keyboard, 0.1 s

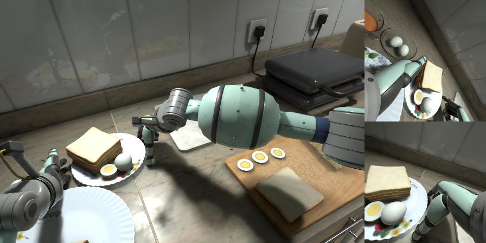R -127 431 452, -29 95 -11, -36 0 93, 72, tips 15 -12 123, 15 106 124, 6 44 74, -10 40 66. L -232 366 360, 54 29 79, 78 -53 -34, 28, tips 56 -104 74, 26 -140 101, 4 -153 102, -16 -145 98. Camera 444, -3 60 80, 100 4 0

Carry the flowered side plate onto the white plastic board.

R> r2 x1 L> r2
